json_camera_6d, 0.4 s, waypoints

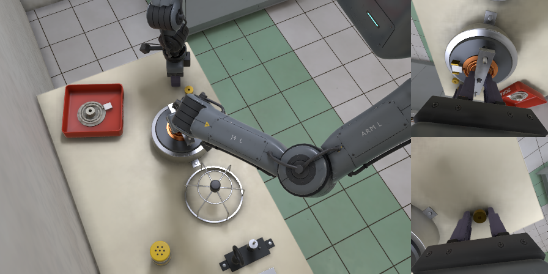R -95 -192 1409, -4 42 91, -4 -91 41, 39. L -67 -39 1256, -18 10 98, -90 38 -21, 24. Base. Camera 1219, 4 -42 -91
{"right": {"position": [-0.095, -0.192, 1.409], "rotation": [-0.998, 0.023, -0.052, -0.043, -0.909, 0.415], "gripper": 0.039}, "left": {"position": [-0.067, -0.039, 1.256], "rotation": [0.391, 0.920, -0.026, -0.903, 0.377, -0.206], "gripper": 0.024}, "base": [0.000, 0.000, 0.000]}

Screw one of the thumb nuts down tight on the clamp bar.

{"right": {"position": [-0.095, -0.192, 1.408], "rotation": [-0.998, 0.022, -0.053, -0.042, -0.909, 0.415], "gripper": 0.000}, "left": {"position": [-0.067, -0.038, 1.258], "rotation": [0.391, 0.920, -0.027, -0.902, 0.378, -0.208], "gripper": 0.000}, "base": [0.000, 0.000, 0.000]}
